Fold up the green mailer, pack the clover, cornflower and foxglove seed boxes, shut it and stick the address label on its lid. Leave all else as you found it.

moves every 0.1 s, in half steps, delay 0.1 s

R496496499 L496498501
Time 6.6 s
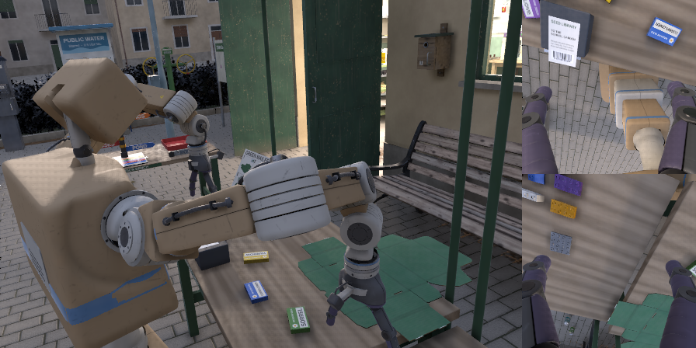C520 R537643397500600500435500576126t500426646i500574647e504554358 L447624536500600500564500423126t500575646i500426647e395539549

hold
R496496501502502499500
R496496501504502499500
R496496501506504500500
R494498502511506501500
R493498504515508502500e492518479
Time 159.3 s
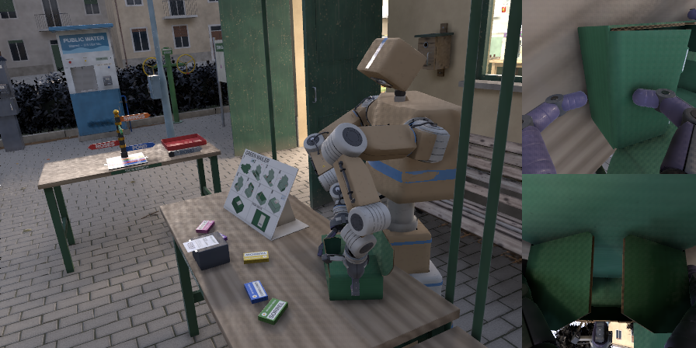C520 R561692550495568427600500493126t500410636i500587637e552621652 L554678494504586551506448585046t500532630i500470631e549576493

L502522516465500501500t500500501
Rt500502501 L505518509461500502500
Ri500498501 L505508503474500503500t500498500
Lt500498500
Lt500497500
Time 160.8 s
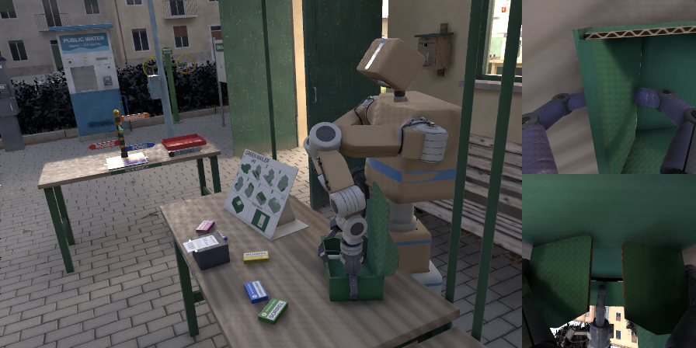C520 R561692550495568427600500493126t500411636i500587637e552621652 L554691497501600508507492599041t500534632i500476631e543584530

Ri500499501 L501510496490500501500i500505500
L500504500494500502500i500502500
L500500500496500501500t500493498i500508496
Rt500500499 L502500499t500487495i500516491
Rt500500499 L502498499510500499500t500483493i500522486
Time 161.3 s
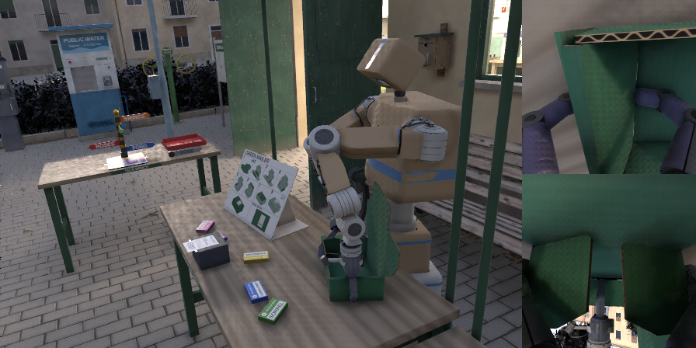C520 R561692550495568427600500493126t500411636i500587637e552621652 L554695496500600498507502600034t500533631i500482631e544587536

Rt500501500 L502496499524500498500i500518489
Rt500500501 L502496499537500498500t500487494i500517493e492508409
Rt500498499i500498501 L504494499543500497500t500490496i500514496
Rt500501501i500494503 L504492501545500496500t500492498i500515496
L502492501539500498500t500490496i500517494
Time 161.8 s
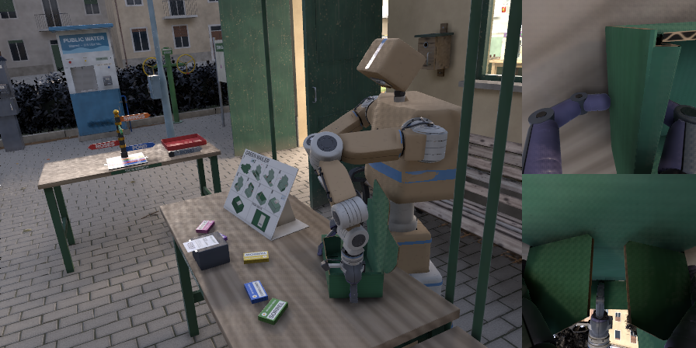C520 R561692551495568427600500494126t500409635i500589636e552621652 L554695495502598519507481598007t500517627i500494625e543588518

Rt500503502 L503494503525500499500t500487493i500519491
Rt500503502i500496503 L504494505506502500500t500486491
L502494506486502502500i500520488
L502496506469500502500
Ri500495503 L504498505463500502500
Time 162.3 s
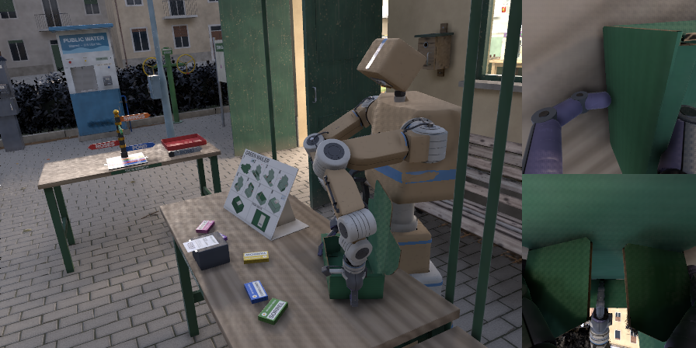C520 R561692550495568427600500494126t500410635i500588636e552621652 L554694494503595530507469595006t500518630i500495628e544590510

L504500505461500502500
L504502505474500503500
Rt500501501i500496503 L503504503486500502500
L503508503
Ri500497502 L503508503498502501500
